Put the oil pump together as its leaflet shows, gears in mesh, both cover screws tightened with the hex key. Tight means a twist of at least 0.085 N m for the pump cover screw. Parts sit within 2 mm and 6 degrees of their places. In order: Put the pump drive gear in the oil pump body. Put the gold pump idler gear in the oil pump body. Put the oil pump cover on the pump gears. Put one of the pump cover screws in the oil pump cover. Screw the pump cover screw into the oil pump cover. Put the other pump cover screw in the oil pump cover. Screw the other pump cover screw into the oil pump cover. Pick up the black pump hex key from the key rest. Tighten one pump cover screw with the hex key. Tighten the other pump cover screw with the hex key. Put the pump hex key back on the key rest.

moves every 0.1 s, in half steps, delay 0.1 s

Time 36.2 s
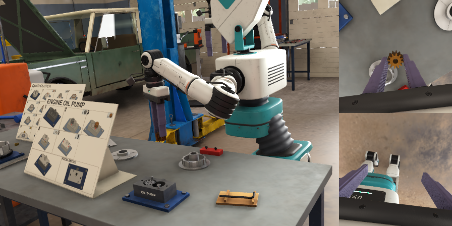C514 R555540697500600500562500579128e619495730 L483593556501600500452501588037e536557513

L500504429500436500500e581434501
L499504408499418502500e579442506
L498506398499408502500e560470507
L498508398499408502500
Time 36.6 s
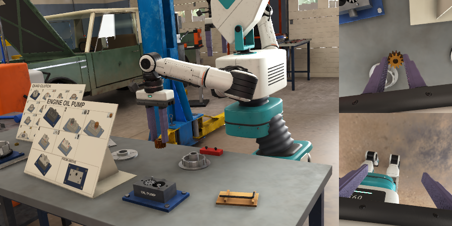C514 R555540697500600500562500579128e619495730 L482595537500600501411500546037e551547514

L498508398498410499500
L498508398498408499500
L498508399498408501500e510492503
L498510399498410501500e504498501
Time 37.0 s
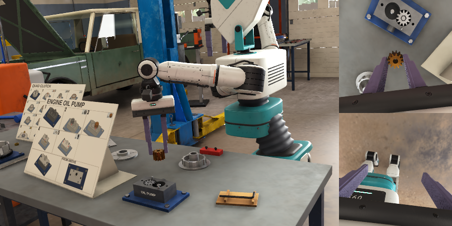C514 R555540697500600500562500579128e619495730 L482596517500600501401501485037e555544515

L498512399498410499500
L499514404498412499500
L498520429498432499500
L498524456498456501500
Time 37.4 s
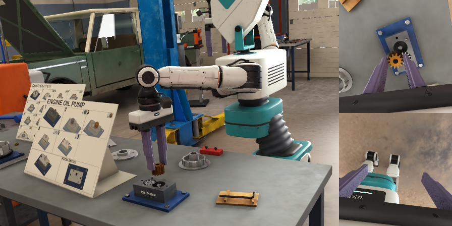C514 R555540697500600500562500579128e619495730 L482599496500600501432501427037e554542515

L499516481498478501500
L499504496
hold
hold
hold
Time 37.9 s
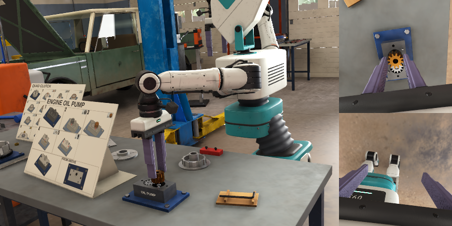C514 R555540697500600500562500579128e619495730 L481602492500600500443500418037e553543515

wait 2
L498500501
hold
L499498502
hold
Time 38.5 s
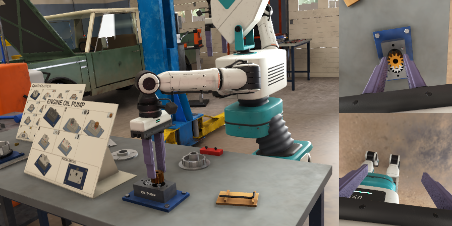C514 R555540697500600500562500579128e619495730 L481602492500600500443500418037e552543515

hold
L502502501
L502506501
L502508501
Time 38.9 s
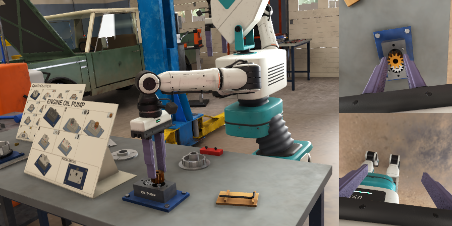C514 R555540697500600500562500579128e619495730 L481603492500600500443500418037e553543515

L502508501
L500508500
L500508500
L500510500
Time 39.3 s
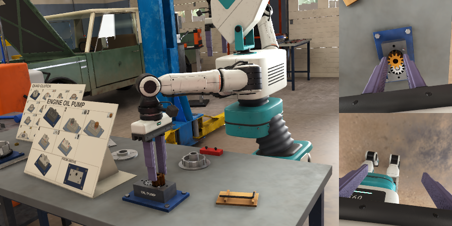C514 R555540697500600500562500579128e619495730 L481605492500600500443500418037e553543515

L500510500
L500508500e501510498
L500508500
L500510500
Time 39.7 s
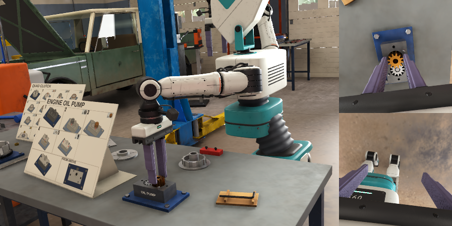C514 R555540697500600500562500579128e619495730 L481607492500600500443500418037e553545515

L500510500
L500508500
L500508500
L500506500500500500510
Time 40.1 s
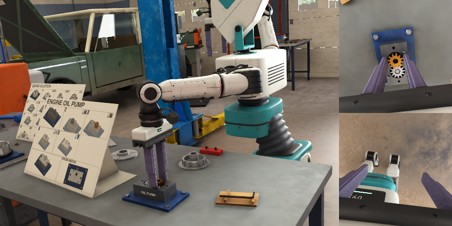C514 R555540697500600500562500579128e619495730 L481609492500600500443500418037e553546514

L500502500500500500507
hold
hold
hold
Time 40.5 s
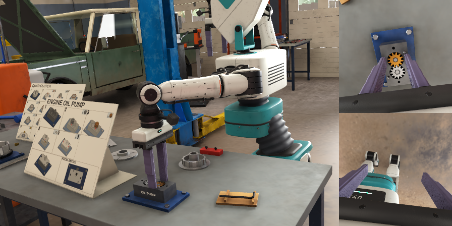C514 R555540697500600500562500579128e619495730 L481610492500600500443500418044e553546514

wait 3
L501476504500508500506
L500452515500518500500
L501456552500538500500
L502474594500558500500e518500503
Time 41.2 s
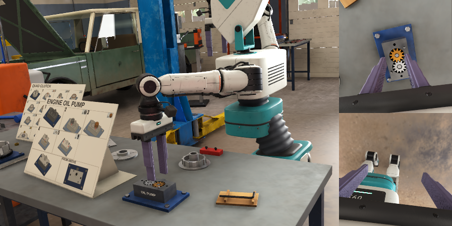C514 R555540697500600500562500579128e619495730 L481603495500600500434500424048e554544515

L502490615500566500500e518510501
L502498621501566498500e506506500
L502504623502566499500e492508498
L500506623502568499500e483512495
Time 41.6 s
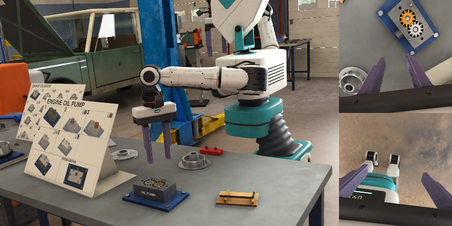C514 R555540697500600500562500579128e619495730 L482601520500600499406499465050e557544515

L494506623502568499500e467510492
L489506624502566499500e446508493
L479506623502566499500e425508493
L469506620502568499500e403512497
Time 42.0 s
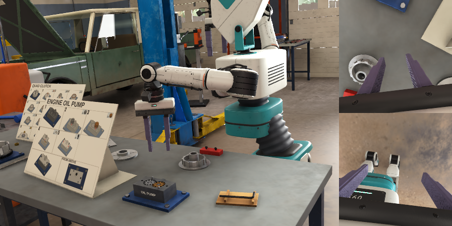C514 R555540697500600500562500579128e619495730 L481603547500600499401500515050e550546514

L460508617502568499500
L451506613502566501500
L442506608502566501500
L433506601502566501500
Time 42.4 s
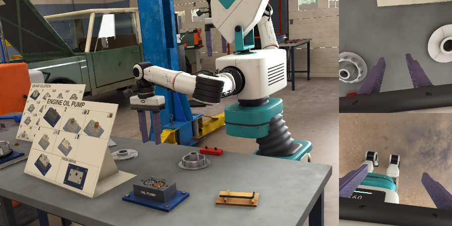C514 R555540697500600500562500579128e619495730 L472604572500600499422500563050e524548516

L426506597502566501500
L423506594502562501500
L421504592502546501500
L418504591499526502500
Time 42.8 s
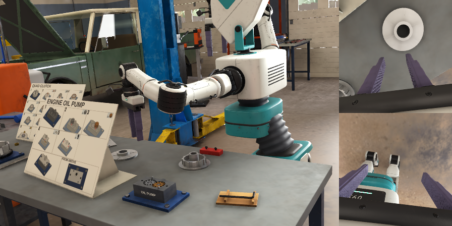C514 R555540697500600500562500579128e619495730 L456605594501600500460500592050e496555530

L416504588499512502500e419530593
L414502588e433518595
L409500584e441512602
L408500582e452498603
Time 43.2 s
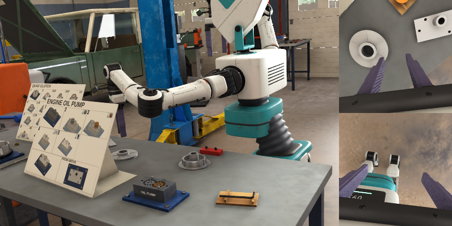C514 R555540697500600500562500579128e619494730 L437606614502600500469501595050e477562552

L406500579e459478607
L408498573e469474608
L425498557e482484593
L447500539
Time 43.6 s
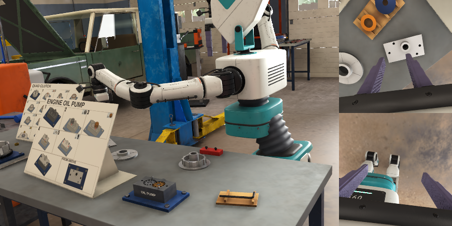C514 R555540697500600500562500579128e619495730 L418606631502600500469501595050e468559577

L472500519
L488500505
hold
hold
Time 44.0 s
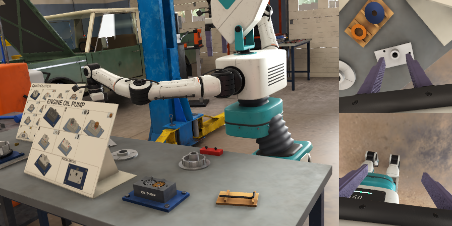C514 R555540697500600500562500579128e619495730 L413606636501600500468500595050e467558587

hold
hold
L499500498
hold
hold
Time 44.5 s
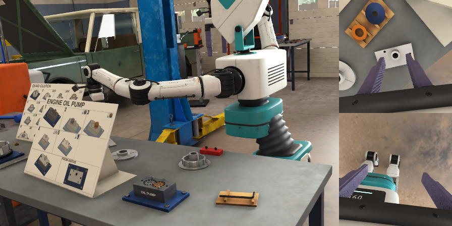C514 R555540697500600500562500579128e619495730 L413606635500600500468500595050e467558586

hold
L501510498500500500490
L502522499
L502532501
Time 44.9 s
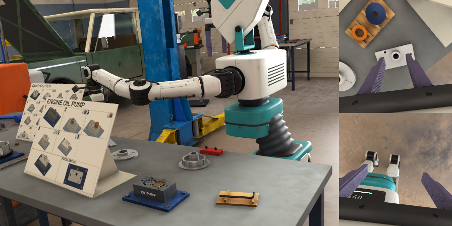C514 R555540697500600500562500579128e619495730 L413608635500600500468500595050e467558586

L499536502
L500536500
L500534500
L500526500
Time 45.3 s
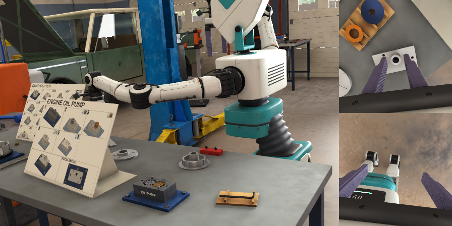C514 R555540697500600500562500579128e619495730 L413615635500600500468500595040e467562585

L500516500
hold
hold
L500500500
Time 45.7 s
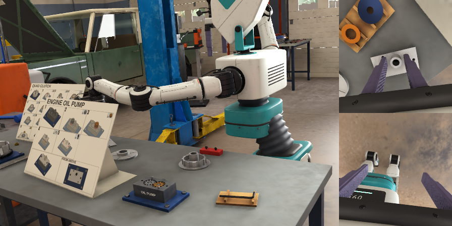C514 R555540697500600500562500579128e619495730 L413618635500600500468500595040e467564584

L500500500500500500460
hold
hold
hold
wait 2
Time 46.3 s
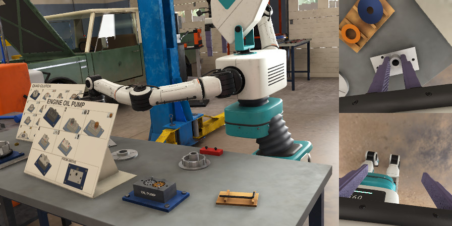C514 R555540697500600500562500579128e619495730 L413618635500600500468500595025e467564584

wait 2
L500474500
L505446497
L530432484
L556434464500496500500
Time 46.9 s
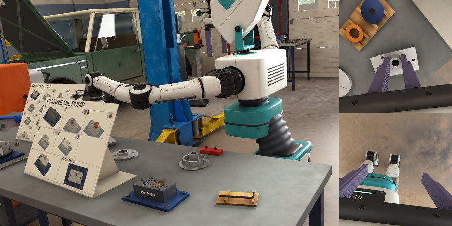C514 R555540697500600500562500579128e619495730 L414613635500600500468500595025e467561584

L580456448500476500500e519486406
L598478441501452498500e531492392
L608494436501430496500e539500395
L608498436501416496500
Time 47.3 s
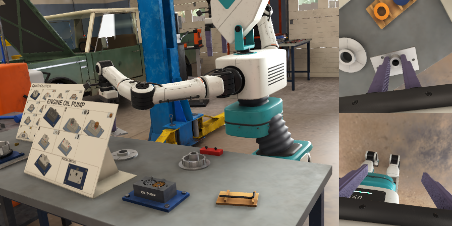C514 R555540697500600500562500579128e619495730 L430603624498600500451499587025e471559565

L606498435501412496500
L606498435501410496500
L606500435499410496500
L604500434499410496500
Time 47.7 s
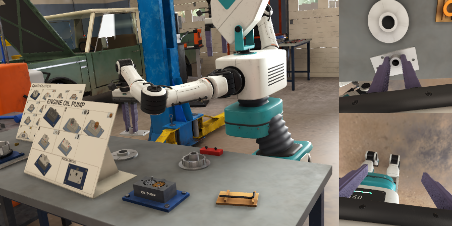C514 R555540697500600500562500579128e619495730 L453603610498600501408498539025e482558544

L603498432501410496500
L602496428501410498500
L592494418501410498500
L577492408501410496500
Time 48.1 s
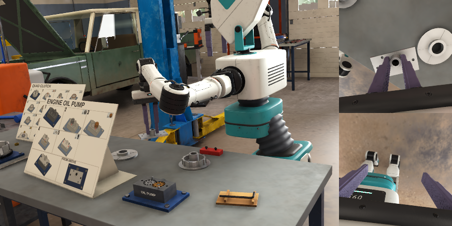C514 R555540697500600500562500579128e619495730 L475602594499600500404499472025e501555526

L551492396501408496500e653468446
L527494385499408498500e656460464
L510496378498410499500
L500498377498412499500
